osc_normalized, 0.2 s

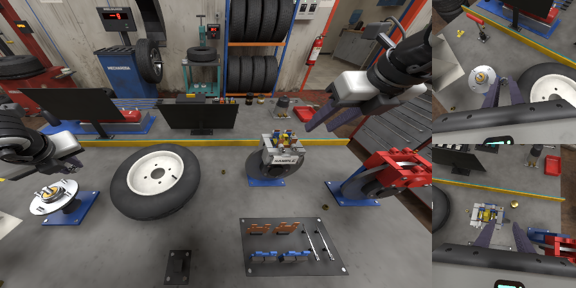R 479 -291 1129, 43 0 -91, 1 -100 0, 50. L 432 447 1010, 40 39 -83, 71 -71 0, 23. Base. Head 0 43. Camera 153 0 1366, 73 0 -68, 0 -100 0

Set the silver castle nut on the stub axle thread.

[0.000, 0.000, 0.000, 0.000, 0.000, 0.000, 0.22, -0.056, 0.172, -0.012, 0.009, 0.002, 0.222, 1.00, 0.000, 0.000, 0.000, 0.000, 0.000]
